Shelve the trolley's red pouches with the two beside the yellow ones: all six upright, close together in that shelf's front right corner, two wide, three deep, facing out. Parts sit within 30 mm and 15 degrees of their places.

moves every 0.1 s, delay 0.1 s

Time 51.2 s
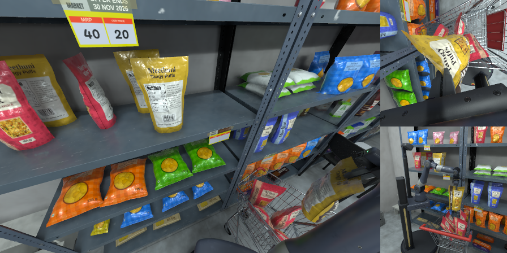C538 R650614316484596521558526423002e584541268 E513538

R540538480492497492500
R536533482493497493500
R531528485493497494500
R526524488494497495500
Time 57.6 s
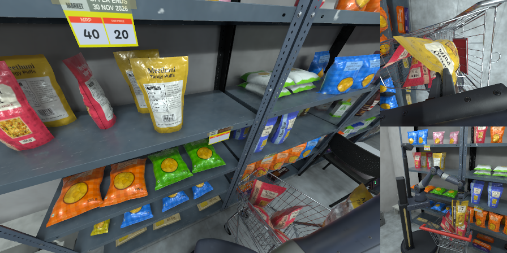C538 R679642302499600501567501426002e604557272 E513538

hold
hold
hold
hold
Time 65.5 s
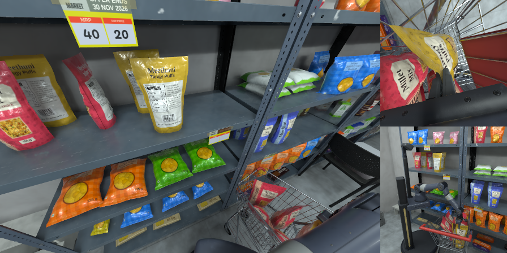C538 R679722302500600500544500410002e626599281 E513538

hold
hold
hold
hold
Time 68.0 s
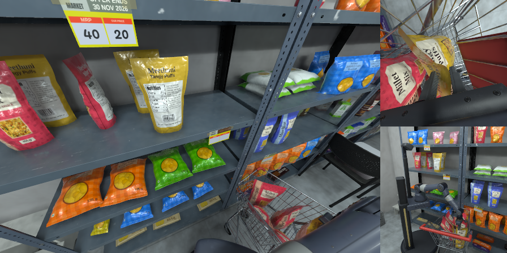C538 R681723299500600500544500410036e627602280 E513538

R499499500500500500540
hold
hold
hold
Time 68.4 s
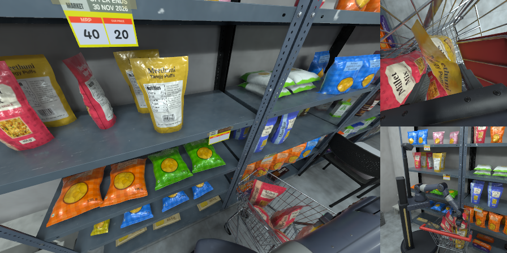C538 R681723299500600500544500410067e627602280 E513538

hold
hold
R499497499
R499486499
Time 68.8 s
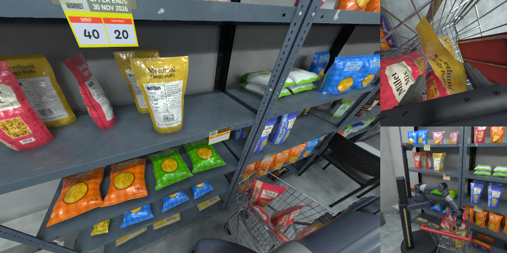C538 R681723299500600500544500410080e627601280 E513538

R500473500
R499467500
R499467499
R499467499
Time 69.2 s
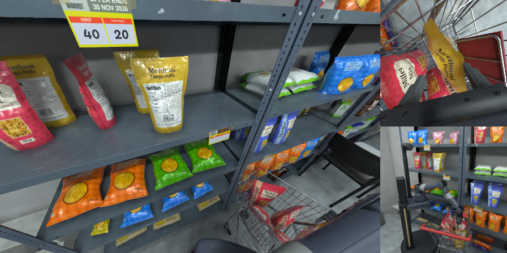C538 R681712299500600500544500410080e624591279 E513538

R499467499
R499468500
R499473500
R499483500
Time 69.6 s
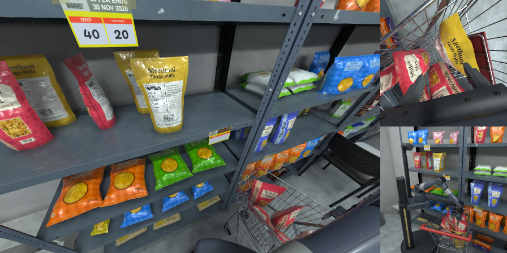C538 R681700299500600500544500410080e622584278 E513538

hold
hold
hold
hold
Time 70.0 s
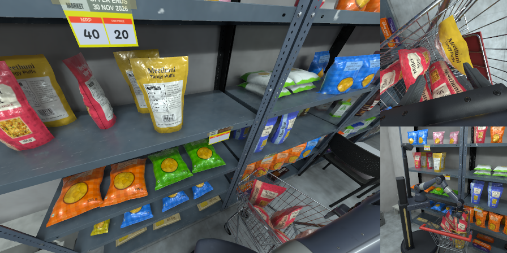C538 R681695299500600500544500410080e620581277 E513538

hold
hold
hold
hold
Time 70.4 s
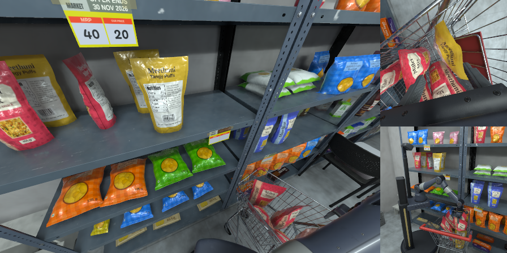C538 R681695299500600500544500410080e620581277 E513538

hold
hold
hold
hold
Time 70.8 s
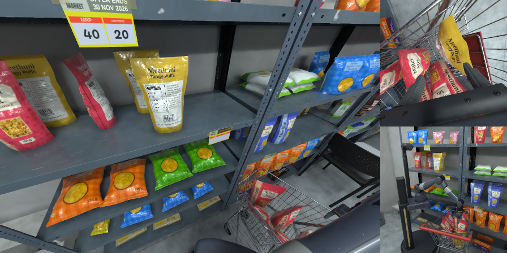C538 R681696299500600500544500410080e621581277 E513538

hold
hold
hold
hold
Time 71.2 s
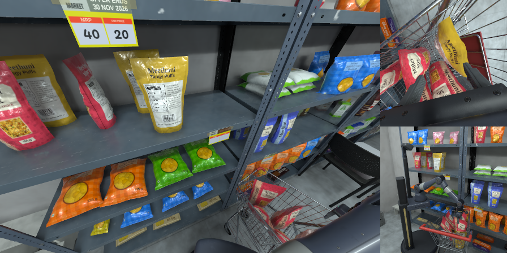C538 R681696299500600500544500410080e621581277 E513538

hold
hold
hold
hold
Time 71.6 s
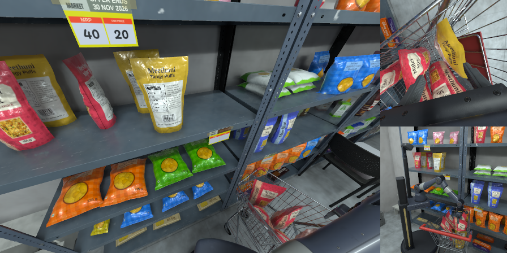C538 R681696299500600500544500410080e620581277 E513538

hold
hold
hold
hold
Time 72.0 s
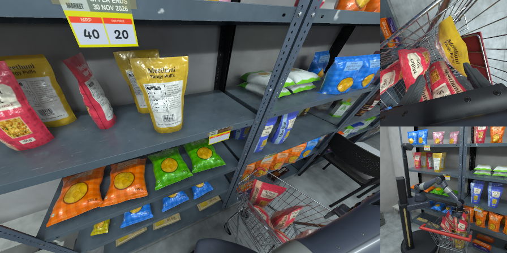C538 R681696299500600500544500410080e620581277 E513538

hold
hold
hold
hold
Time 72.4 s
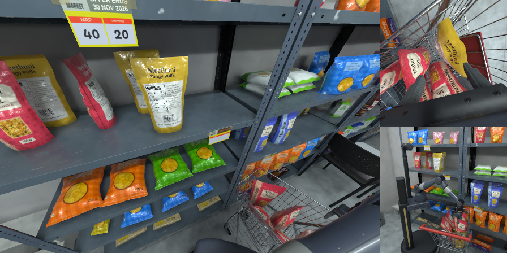C538 R681696299500600500544500410080e620581277 E513538

hold
hold
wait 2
R499481499
R498463500500500500518
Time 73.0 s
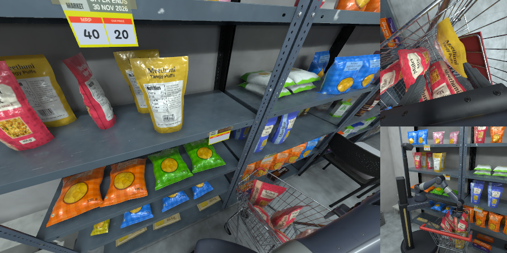C538 R681696299500600500544500410080e620581277 E513538

R490449504500500498500
R481445508500500497500
R471444512500499496500
R464449515499498496500
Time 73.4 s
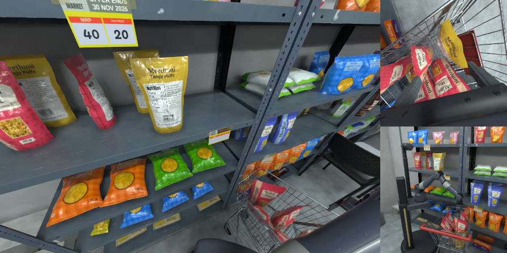C538 R677676301502600500544499410098e612567276 E513538

R460453516499498495500
R457455517500499494500
R456457517501498494500
R454459518501498494500
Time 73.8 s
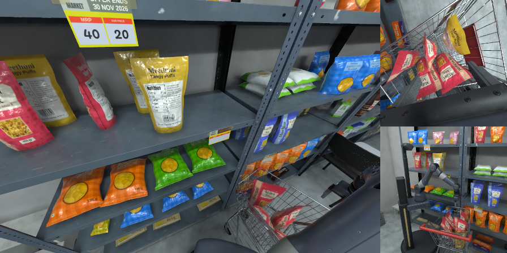C538 R658652309512599500546495412098e587544274 E513538

R453461517501498493500
R453461517501497493500
R453462516502497493500
R452462516503497492500
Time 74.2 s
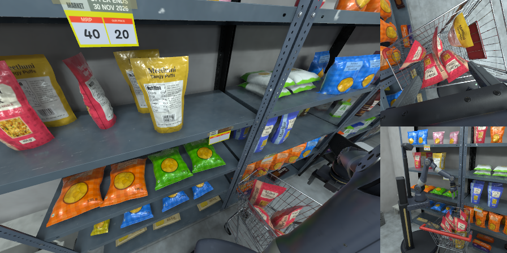C538 R638635317523597503549491413098e565534267 E513538

R451463516503497492500
R450463516503497493500
R450464515504496492500
R451464514505495492500
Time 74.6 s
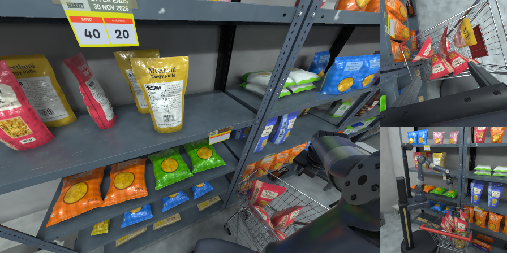C538 R616618324535593509552489415098e547529254 E513538

R450463514505495492500
R449464513506495492500
R449464513506495492500
R449464512507495493500
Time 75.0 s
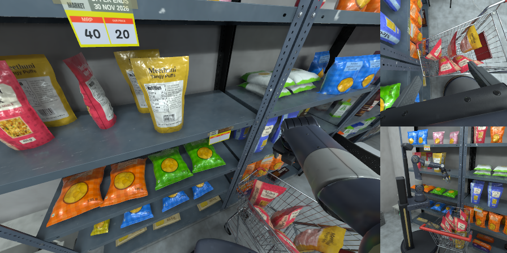C538 R596605329545588518556488418098e541529242 E513538

R449464512508494493500
R448465511508494492500
R448465510508494492500
R448464510508493492500
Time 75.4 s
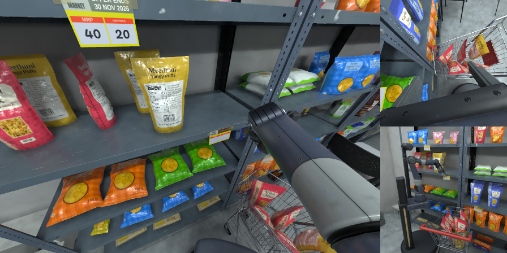C538 R574589333553579531561490421098e544531231 E513538

R446464509509493492500
R446465508510494492500
R446466507511494492500
R444466506511493492500
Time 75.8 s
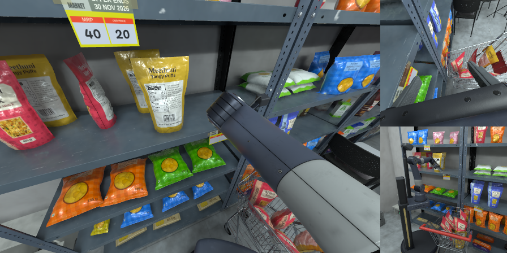C538 R550573336559566546567492426098e551531232 E513538

R443466505511493492500
R443466504511494492500
R443467502512494491500
R442468501513494491500
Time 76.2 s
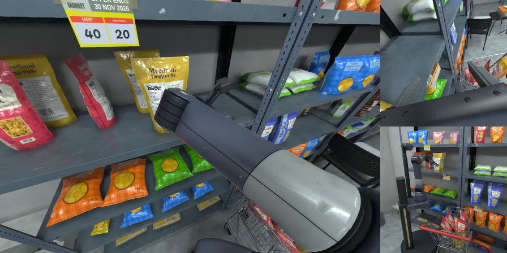C538 R522557338561547564574496433098e549529245 E513538

R441468500513495491500
R442469499513495491500
R443471497513495492500
R446473496512495492500
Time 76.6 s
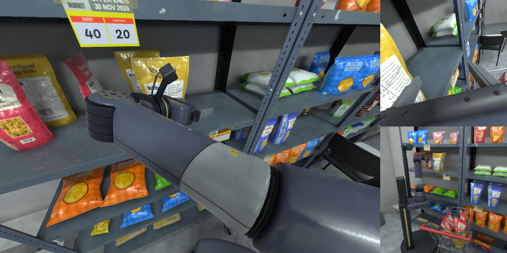C538 R497543337560526576579498438098e535530253 E513538

R455478496510496493500
R467484497508497495500
R484491499505498497500
R496497500
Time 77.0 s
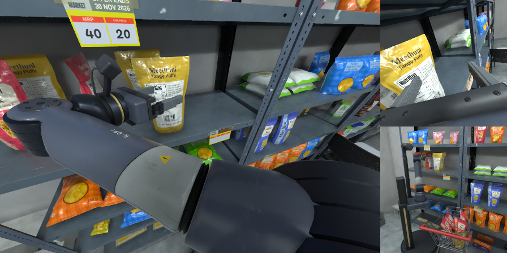C538 R480535335557511581582500442098e526531256 E513538

hold
hold
hold
hold
R502499501
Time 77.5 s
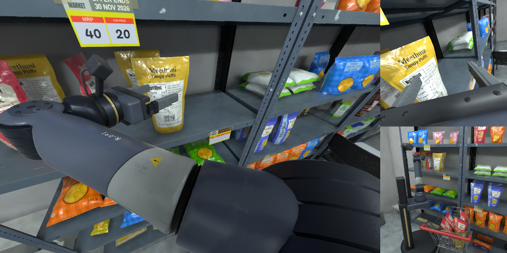C538 R479535335557509582582500443098e525531256 E513538

R503500501
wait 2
R502499500
hold
B501501503
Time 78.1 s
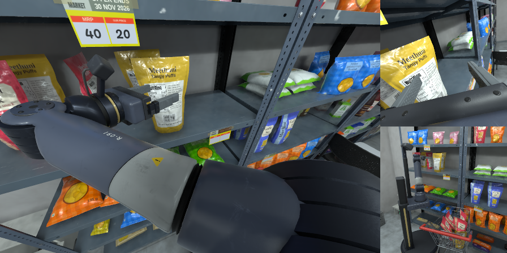C538 R479535335557509582582500443098e525531256 E513538

B505507513
B512516530
B518525546
B522532557
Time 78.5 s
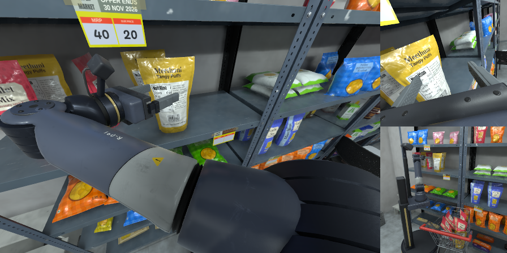C537 R477534336555509583583500444098e523531258 E513538

B524535563
B525535565
B523532560
B519527551
